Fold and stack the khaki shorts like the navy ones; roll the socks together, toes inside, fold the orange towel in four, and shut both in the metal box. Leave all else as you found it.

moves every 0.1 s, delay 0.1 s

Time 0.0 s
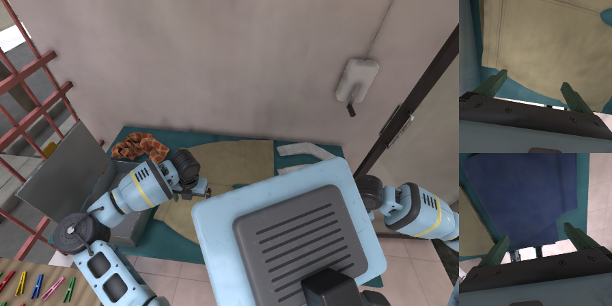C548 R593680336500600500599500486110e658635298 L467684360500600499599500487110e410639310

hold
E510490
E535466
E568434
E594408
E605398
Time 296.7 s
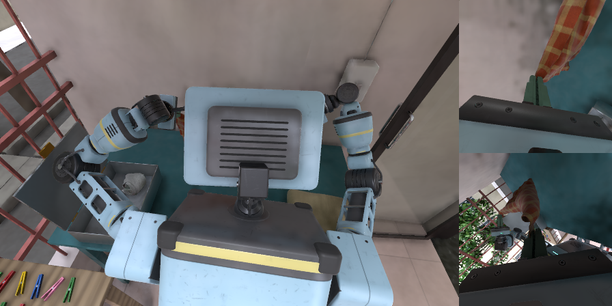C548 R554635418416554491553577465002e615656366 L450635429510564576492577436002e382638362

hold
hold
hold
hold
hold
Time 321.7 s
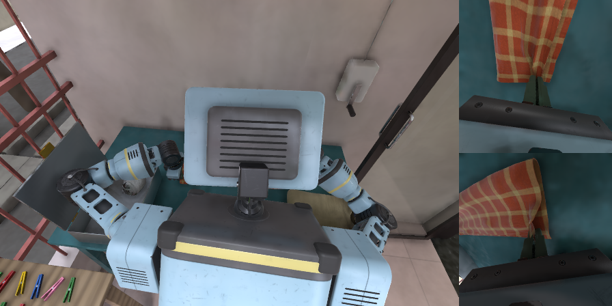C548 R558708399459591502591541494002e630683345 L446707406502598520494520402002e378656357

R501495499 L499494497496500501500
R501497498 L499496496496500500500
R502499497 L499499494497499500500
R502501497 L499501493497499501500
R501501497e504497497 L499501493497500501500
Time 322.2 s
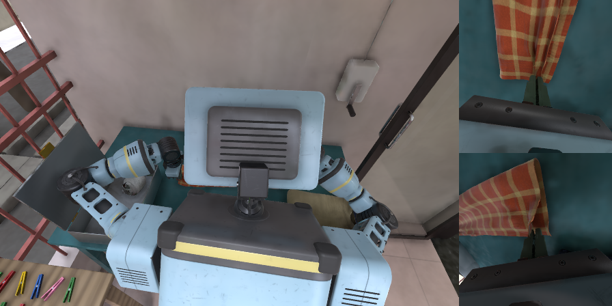C548 R558706398459591502591541494002e631682345 L445705404501599514494514401002e378655358

R501501497 L499502494497500500500
R502501498 L499502495497500500500
R501503499 L499503497
R501504500 L500505499499500501500
R501504500 L499506499
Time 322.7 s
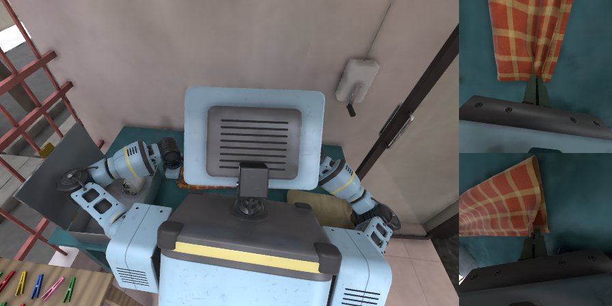C548 R558707397459591502591541494002e632681344 L445706401501600509494509401002e378656357

R501503500 L499505500
hold
hold
hold
R501500501501500500510 L499502500500500500510
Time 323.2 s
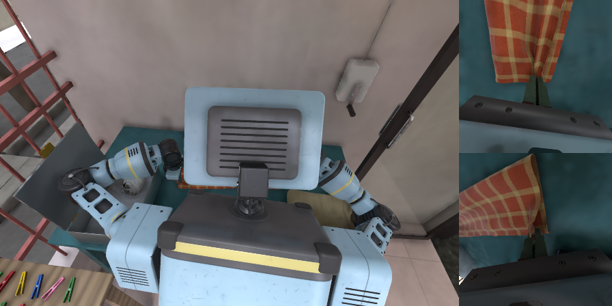C548 R558708397459591502591541494002e632682344 L445708401501600509494509401002e378656358

R501500501501500500506 L499502499500500500505
R501499500500500500504 L500500499
hold
R501499500500500500512 L501498499500500500514
R501498500 L500498499
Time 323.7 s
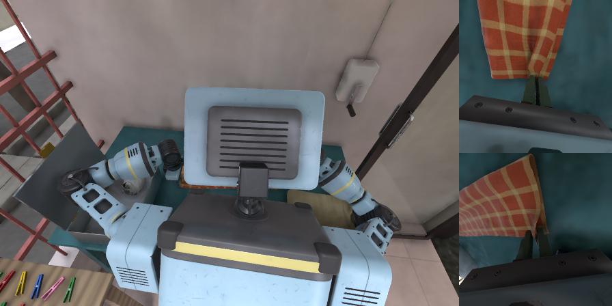C548 R559708397459591502591541494019e632682343 L445708400501600509494509401005e378656357

R501496500 L500496499500499500518
R502495500 L500494498500498500500
R504492500500500500504 L500491497500496500522
R506487500 L499487496500495500500
R507485500 L500485497500495500522
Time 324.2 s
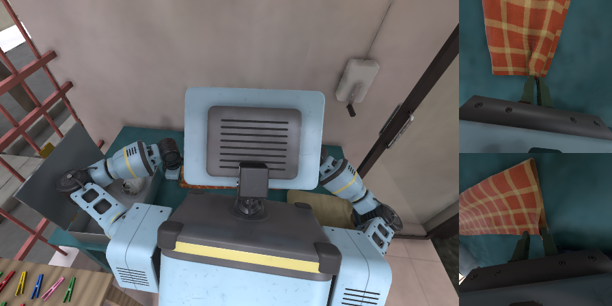C548 R560704397459591503591541495024e633681343 L445704399500600509499509400015e378655357

R507485500500500499500 L500486497500494499500
R507486499500500498503 L500488499499492499503
R507488498500500497500 L499489501498489500500
R507490499500500497500 L499491502497487500503
R507491498500500497500 L499493503497487499500
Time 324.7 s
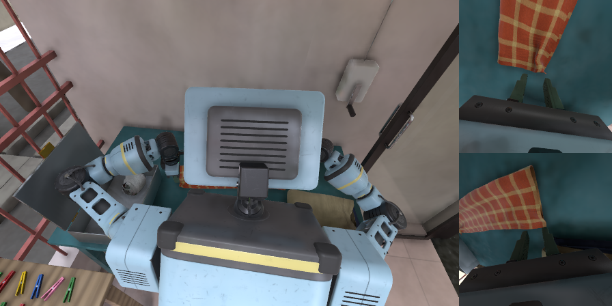C548 R564697396462593503592538495027e634677344 L445697398500600507515507401036e378653358

R507491498499500496500 L499493503497488499500
R506491498499500496500 L499493504497488500500
R506492498500500497503 L499494504497489500504
R506492498500500497500 L500495503498490499500
R504494499 L500496502498492500500
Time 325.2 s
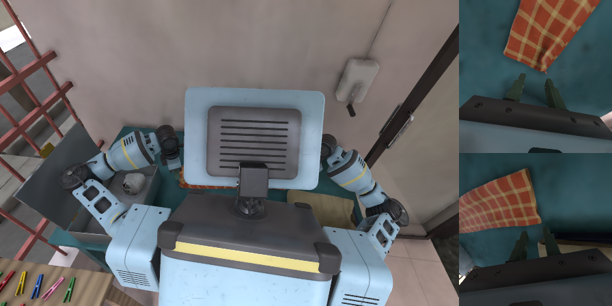C548 R568692395468595502595532494030e635673345 L444694400500600501537501407040e380653360

L499498501499496500500
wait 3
R500500500
hold
hold
R504497498500500499500 L500500501500496500500
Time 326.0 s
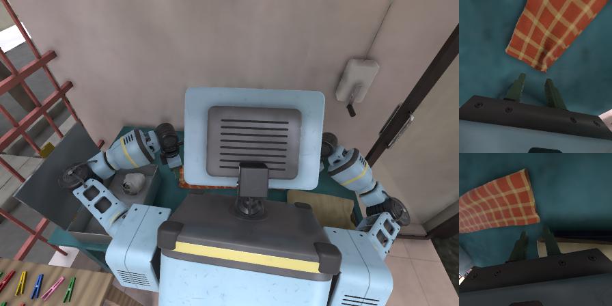C548 R568691395469595502595531494030e635672345 L444693401500600500542500409040e380652361

R509495495500500498500 L501501502500492500500e499497500
R512493494500501497500e509487494 L501501503500490500500
R513492493500501496500e511482493 L500500504500489499503
R513491492500501496500e511485492 L500500504500487499500
R514491491500500497503e509489492 L500501503499486499500
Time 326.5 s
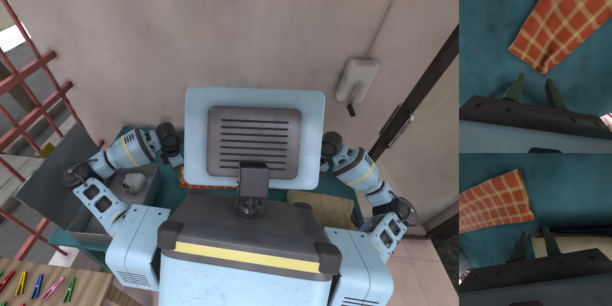C548 R573688392473596502596527493030e638667343 L445693402501600500554500416043e381651361

R517490491500500496500e510486491 L501500504499485500500
R517490491499501496500e510483490 L501500504500484500503
R517489490499501496500e509484490 L501501505500484499500
R518488490500501495500e509485489 L501501505500483499500
R518489490500501495500e509486489 L501501504500483499500
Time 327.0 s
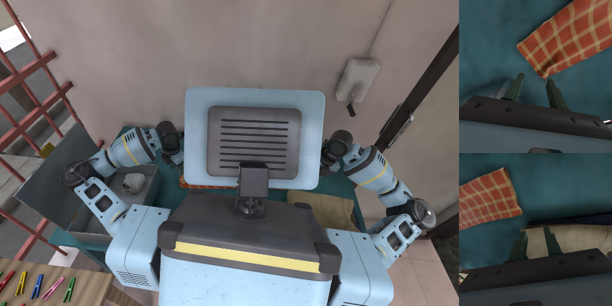C548 R581682387480598502598520492033e644659337 L445693404502600500576499435046e381652362

R518489490499501495503e509485488 L501500505500483499503
R519489490499501495500 L500501505499483499500
R519488490500501496500e507487487 L500501505499483499500
R518489490500501496500e508486486 L501501504500483500500
R517489490500501495500e507486487 L501500504500484500503
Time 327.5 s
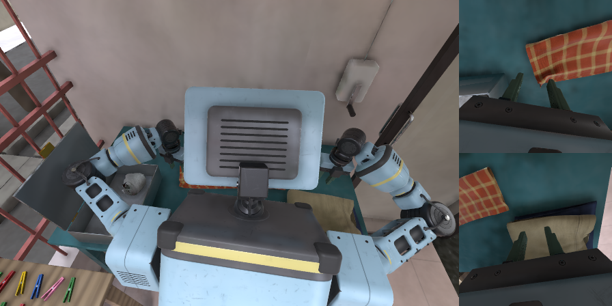C548 R591676381489599501599511490036e648652331 L445694407503600499593497463049e382652363

R516490491499501496500e505489489 L500500505500485499500
R515490491499501496503 L500500505500486499500
R514491492500501496500e504491490 L501501503499487499500
R513492493500501496500e504491490 L501501503499488499500
R511493494e503492491 L500500503500489500500
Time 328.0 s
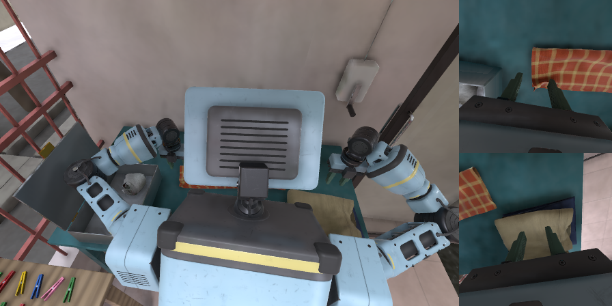C548 R600671375497600501599503488039e651646324 L446694409504600500600496491052e383652364

R510494495499500498500e502496494 L500501503500491500503
R506496497 L501501502500495500500
R501499499500500499500
R500500500
hold
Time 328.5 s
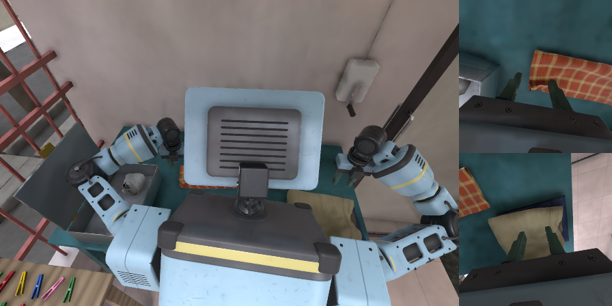C548 R604668373500600500599500487039e652644321 L446694410505600500600495505055e383653364

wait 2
L499500500
L497500500 B500498500
L495500500 B500496500
L494500500 B500494500
L493500501 B500492500
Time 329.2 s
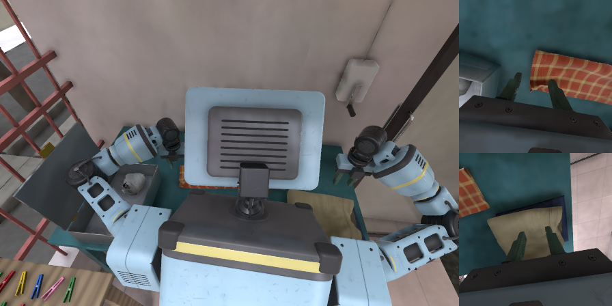C548 R605668373500600500599500487039e652644321 L445694410505600500600495504055e383653364

L490500501 B500490500
L489499501 B500488500
L488499501 B500487500
L486500502 B500486500
L485500502 B500485500
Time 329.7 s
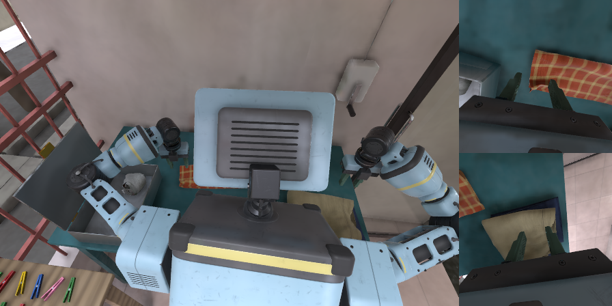C548 R610668372500600500599500487039e658644320 L446694410505600500600495504055e387652360

L485500502 B500485500
L484500501 B500484499
L484500501 B500484499
L485500502 B500485500
L486500502 B500486500
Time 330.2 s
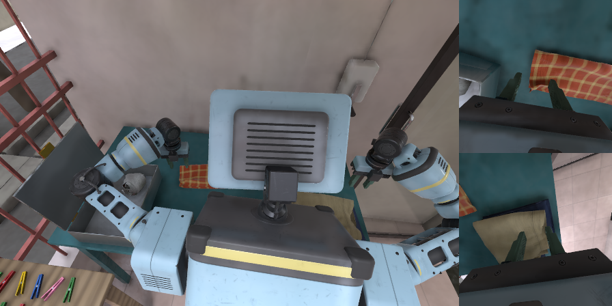C548 R619668371500600500599500487039e667644319 L446694410505600500600495504055e392652354

L486501502 B500486500
L487500501 B500487500
L489500501 B500489500
L490500501 B500491500
L492500501 B500492500
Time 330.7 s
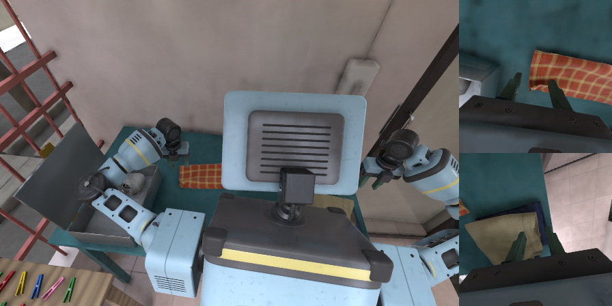C548 R626668370500600500599500487039e674644318 L446694410505600500600495504055e397652350

L494500500 B500494500
L496500500 B500496500
hold
hold
L500506500500499500500
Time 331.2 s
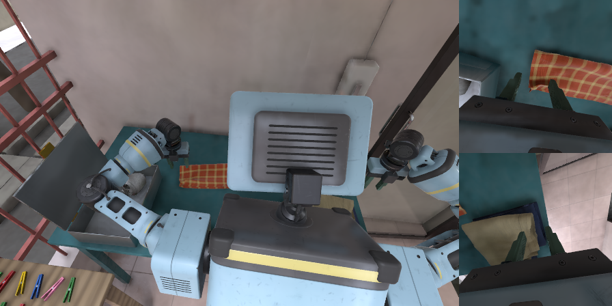C548 R629668370500600500599500487039e677644318 L446694410505600500600495504055e400652348

L500512499
L500517499500498500500
L500520499
L500520500500498501500
L500519500500497501500
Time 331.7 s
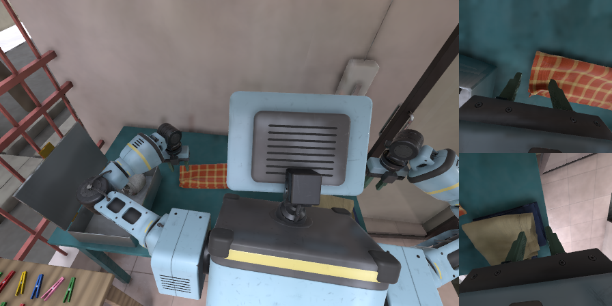C548 R629668370500600500599500487039e677644318 L446701410504600500600496507055e399654347

L500515500
L500511499
L500508499
L500507500
L500506501
